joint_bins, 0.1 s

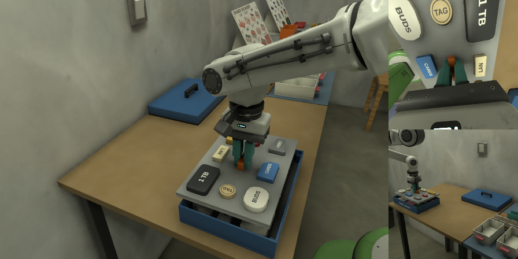R joints -116 88 126 130 -63 -65 70, 455 215 98, 0 0 -100, 100 0 0, 14. Torso joints 534. Base. Camera 313 694 488, 41 -75 -52, -89 -46 -5

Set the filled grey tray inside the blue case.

126 128 130 128 130 129 130 19 128 128 128 128
